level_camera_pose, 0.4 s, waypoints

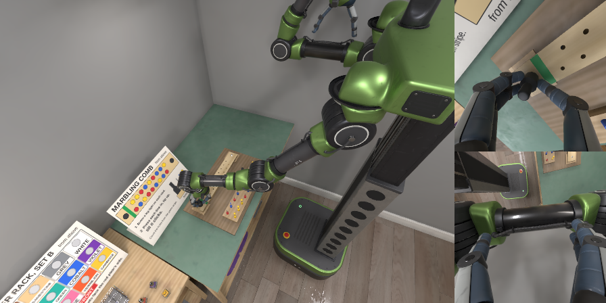R 390 372 915, 0 100 0, -83 0 55, 126, tips 0 -75 146, 12 74 147, -12 74 147. L -245 1042 543, -21 98 -6, 92 22 31, 20, tips 0 19 145, 12 -18 146, -12 -18 146. Base. Camera 1898, -7 76 65, 100 9 0
R597593479500600500417500555126t500500500i500500500m500500500 L439760386479598494592522531020t500500500i500500500m500500500 B500500500

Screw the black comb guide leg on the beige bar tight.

L438761385486598516566521428005t500489496i500508498m500509497
